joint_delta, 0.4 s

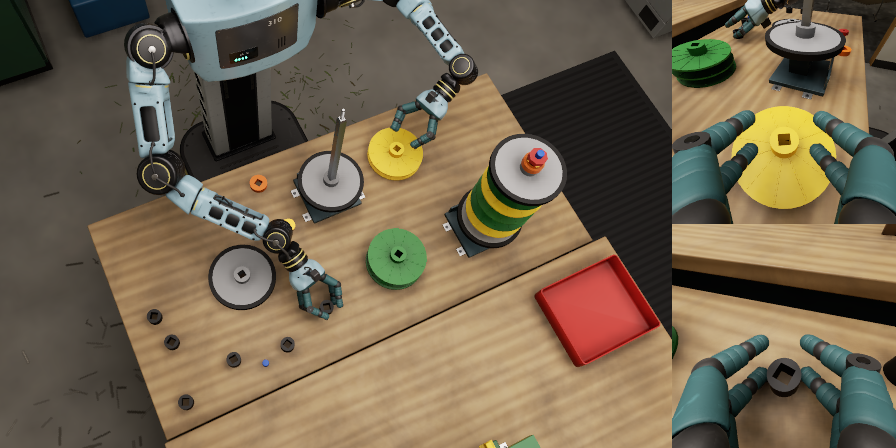R joints 46 22 -68 70 2 -32 149, 683 -72 32, 83 24 -50, 28 -96 0, 28, tips 19 -22 132, 19 23 131, -19 23 132, -19 -24 131. L joints -31 45 26 108 110 -78 8, 363 307 92, 28 -82 -50, -94 -33 1, 53, tips 19 35 131, 19 -35 131, -19 -35 131, -19 35 131. Torso joints 622. Base. Camera 982 -342 1589, -29 23 -93, 44 89 8

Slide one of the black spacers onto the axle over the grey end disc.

R514519499545533471479485t500506497i500491498m500490496r500510496 L501500499500500500500500t500500500i500500501m500500501r500500501 B500500500
